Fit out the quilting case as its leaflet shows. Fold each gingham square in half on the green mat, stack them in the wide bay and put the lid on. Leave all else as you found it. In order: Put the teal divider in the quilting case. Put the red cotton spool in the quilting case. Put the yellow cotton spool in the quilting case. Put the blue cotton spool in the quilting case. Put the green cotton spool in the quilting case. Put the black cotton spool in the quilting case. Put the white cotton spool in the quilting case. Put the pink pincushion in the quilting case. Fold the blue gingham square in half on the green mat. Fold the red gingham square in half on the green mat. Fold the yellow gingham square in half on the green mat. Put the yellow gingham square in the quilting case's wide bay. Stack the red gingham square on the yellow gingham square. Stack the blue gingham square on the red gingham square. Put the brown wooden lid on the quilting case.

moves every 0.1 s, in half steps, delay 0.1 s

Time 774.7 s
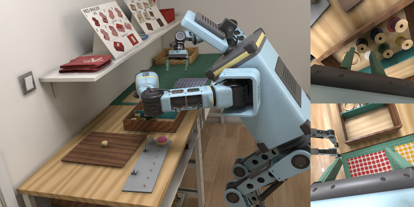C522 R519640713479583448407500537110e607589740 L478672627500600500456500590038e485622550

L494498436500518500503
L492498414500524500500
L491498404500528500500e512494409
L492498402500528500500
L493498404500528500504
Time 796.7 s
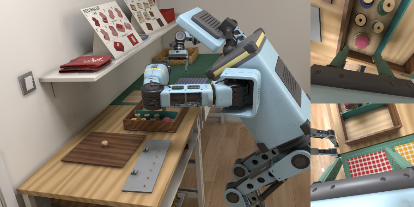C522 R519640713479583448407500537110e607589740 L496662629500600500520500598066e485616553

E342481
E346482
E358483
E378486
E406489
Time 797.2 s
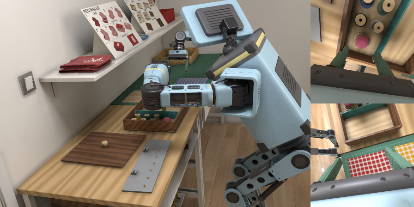C522 R519640713479583448407500537110e607589740 L496662629500600500520500598066e485616553

E439493
hold
hold
hold
hold
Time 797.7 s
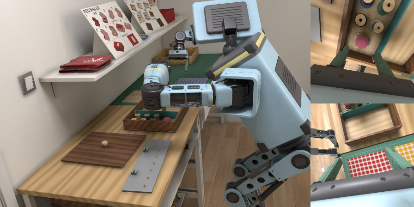C522 R519640713479583448407500537110e607589740 L496662629500600500520500598066e485616553

hold
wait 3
R502500502500502500500
R507498508500504498500
R509498511502506498500
R513498515502508496500
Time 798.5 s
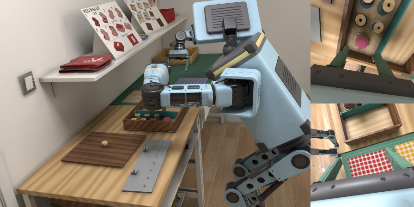C522 R519640714479583449408501539110e608589740 L496662629500600500520500598066e485616553

R517496519502510494500
R520496523502512494500e522492498
R524496526502516494500e526494500
R528496528501518492500e532494500
R532498530501520492500e534494500
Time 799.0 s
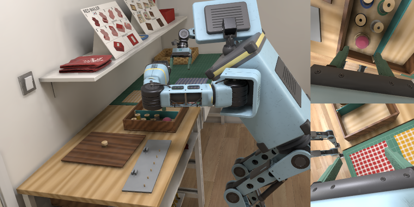C522 R525639720477585452413505550110e613588740 L496662629500600500520500598066e485616553

R534496532499522492500
R538498531499522490500
R542500531499524488500e540504499
R544502531497526488500e542504499
R544504531497528488500e546508499
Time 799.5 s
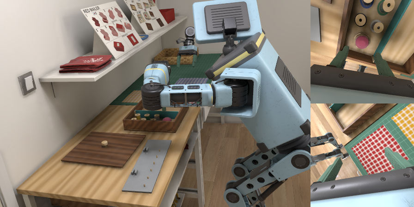C522 R535638729476587457427513567110e624588740 L496663629500600500520500598066e485616553

R546506527495528488500e544512499
R546510523493530488500e544522501
R545514519493530486500e544526501
R543516515491530487500e540530501
R541518511489528487500e538530499
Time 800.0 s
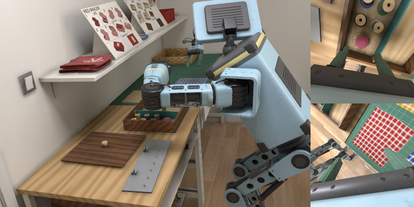C522 R548641735474587459451524584110e636593740 L496662629500600500520500598066e485616553

R538522503489528487500e534532499
R534526498489528487500
R527528492487526485500
R521528486485524485500
R517528481487522485500e512546503
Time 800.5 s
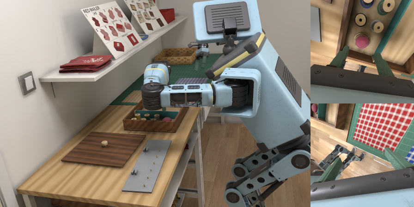C522 R557648735474586456478539589110e646604741 L496662629500600500520500598066e485616553

R510530475487520485500e508548503
R504530470487518485500e496550506
R499526464489516485500e491550509
R493524460489514485500e484550507 Le500500502
R489522457491512485500e477546510
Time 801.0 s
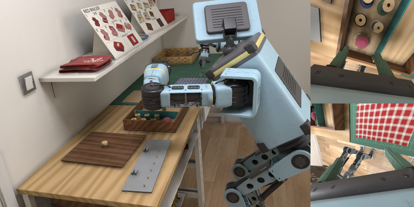C522 R558655727478584451500551586110e647617742 L496663629500600500520500598066e485616553

R485518455495510484500e471542508 L500500500
R482516451495508484500e465538509
R480512451497506484500e461530509
R478508451501506486500e454528507
R478504451503504486500e454522507
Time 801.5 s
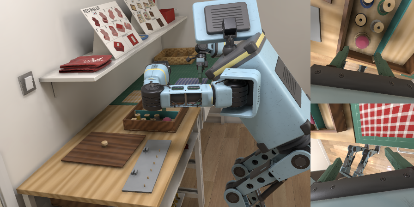C522 R554660714486585448515553583110e638628744 L496663629500600500520500598066e485617553

R480504451505504486500e448516506
R481502455509504487500e448508506
R481498457511504489500e450498506
R483496459511504489500e448496504
R485494463513504491500e448492502
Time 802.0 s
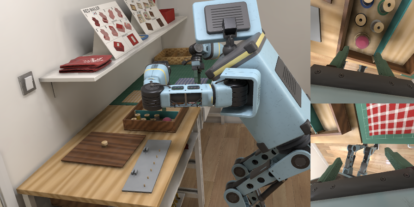C522 R548660701495590456525544586110e624631746 L496663629500600500520500598066e485617553

R488494467515504491500e450488502
R488494471518504493500e450482500
R490494473518504495500e456480499
R492494477518504495500e458478497
R493494480518506497500e462478497
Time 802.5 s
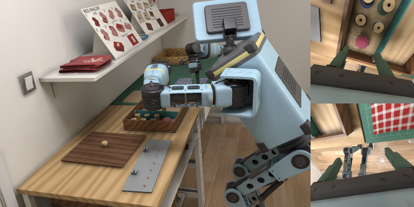C522 R545659693501596471531528591110e611627746 L496663629500600500520500598066e485617553

R493492482518506499500e466474497
R495492486518506499500e470470496
R495492490516506499500e474472496
R495494492514504499500e473478494
R496494494514504499500e478478496
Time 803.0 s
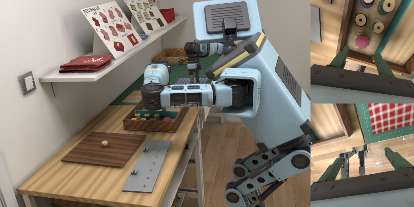C522 R544657689501599487536512592110e601620745 L496663629500600500520500598066e485616553

R498494496514504501500
R498496496512504501500e486484497
R498496496508504501500
R498496498506502502500
R500498500506502500500e494490498
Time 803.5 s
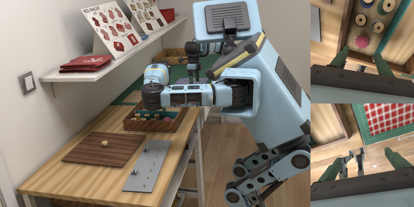C522 R543655688500600498540502592110e596615743 L496662629500600500520500598066e485616553

Re498486498
hold
hold
R500502500500500500500
hold
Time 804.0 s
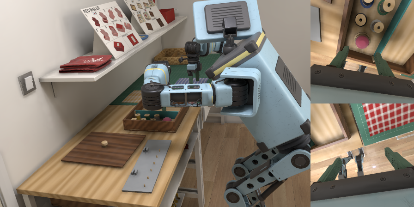C522 R543655688500600500540500592110e595613743 L496663629500600500520500598066e485616553

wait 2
B500499500
B500497500
B501494500
B501492501
B501490501
B501489501
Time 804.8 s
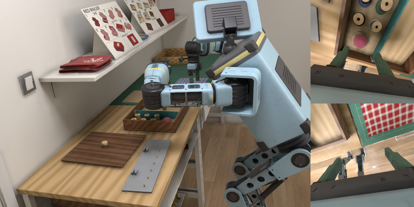C522 R543655690500600500540500592110e596613745 L496662631500600500520500598066e486616555

B501487501
B501485501
B501484501
B502482501
B502480501
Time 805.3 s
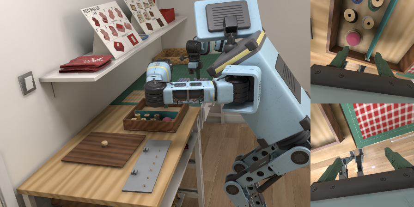C522 R545655697500600500540500592110e598613752 L499662637500600500520500598066e488616561

B502478501
B502477501
B502476502
B503474502
B503472502
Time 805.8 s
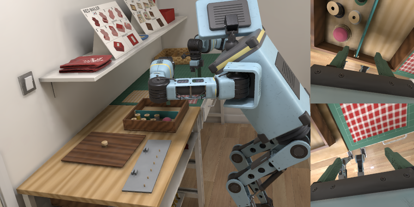C522 R549655708500600500539500592110e601613763 L502662648500600500519500598066e492616572

B503471502
B502470502
B503469502
B503467502
B503466502
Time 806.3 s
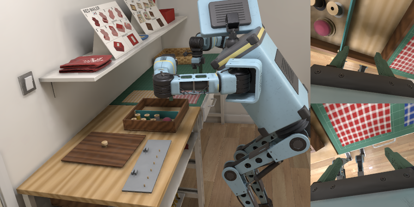C522 R553655723500600500539500592110e605613779 L507662662500600500519500598066e498616587

B503465502
B503464502
B503464502
B504463502
B504462502
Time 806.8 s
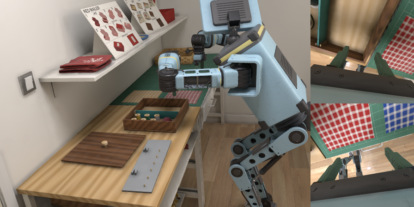C522 R558655741500600500538500593110e609613797 L513662680500600500518500598066e504616604

B504461503
B504461503
B503460503
B503460502
B504460502
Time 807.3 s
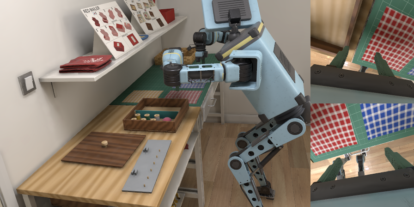C522 R563655761500600500537500593110e614613817 L518663700500600500517500599066e510616623

B504460502
B504459503
B504459503
B504459503
B504460502
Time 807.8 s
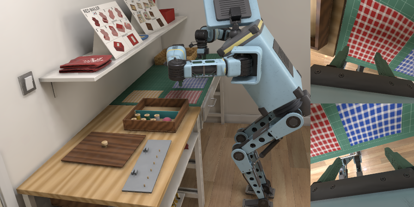C522 R569655781500600500536500593110e619613839 L525662720500600500516500599066e517616644

B503460502
B503461503
B504461503
B504461502
B504461502
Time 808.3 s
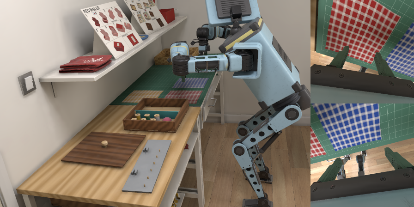C522 R574655802500600500535500594110e624613859 L530662740500600500515500599066e524616663

B503462503
B503464503
B503465502
B503465502
R500500500 B503466502
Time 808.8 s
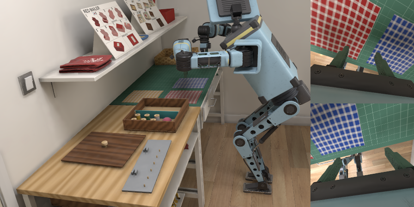C522 R579655821500600500534500594110e628613879 L536662759500600500514500599066e530616682

B503467502
B503468502
B503470502
B503471502
B503472502
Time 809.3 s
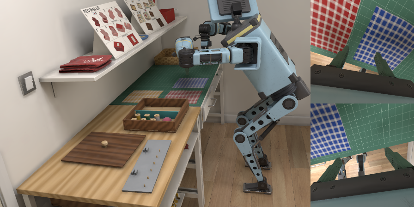C522 R583655838500600500534500594110e631613896 L540662775500600500513500599066e535616699

B503473501
B502475501
B502477502
B502479502
B502480501
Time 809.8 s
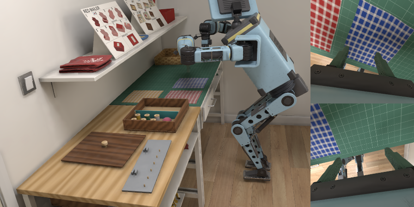C522 R586655851500600500533500594110e634613910 L543662788500600500513500599066e538616712

B502481501
B501483501
B501485501
B501487501
B501489501
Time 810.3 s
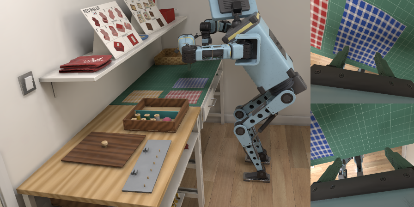C522 R588655860500600500533500595110e636613919 L546662797500600500512500599066e541616721

B501490500
B501492500
B501494500
B500496501
hold
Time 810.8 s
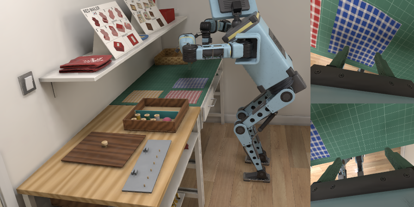C522 R589655865500600500533500595110e637613924 L547662802500600500512500599066e542616725

hold
hold
hold
hold
hold
E506501
